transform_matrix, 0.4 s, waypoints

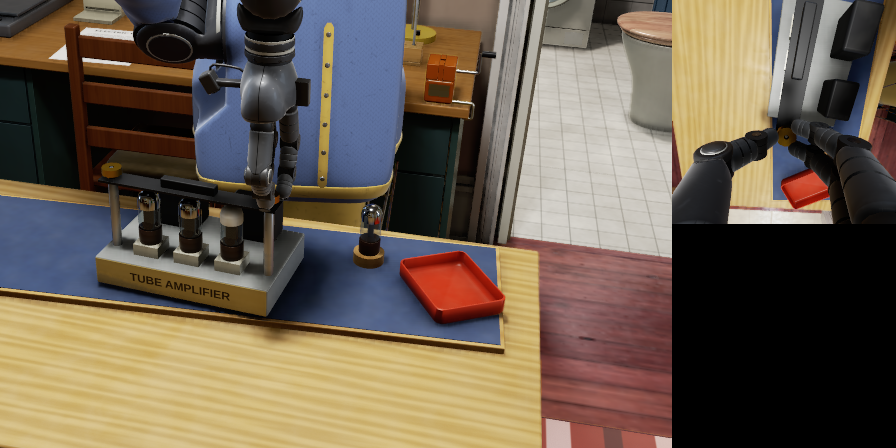R 684 -22 191, 0 1 -100, -98 18 1, 14, tips 0 -19 176, 15 18 178, -15 17 177. Camera 1725 33 725, -87 3 -49, 1 100 5
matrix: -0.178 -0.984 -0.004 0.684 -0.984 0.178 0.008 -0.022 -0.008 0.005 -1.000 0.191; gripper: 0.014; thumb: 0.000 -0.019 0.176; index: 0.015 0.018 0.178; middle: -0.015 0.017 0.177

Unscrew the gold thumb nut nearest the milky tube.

matrix: 0.606 -0.796 0.000 0.682 -0.796 -0.606 0.007 -0.022 -0.005 -0.004 -1.000 0.191; gripper: 0.000; thumb: 0.000 -0.008 0.171; index: 0.015 0.008 0.174; middle: -0.015 0.009 0.174
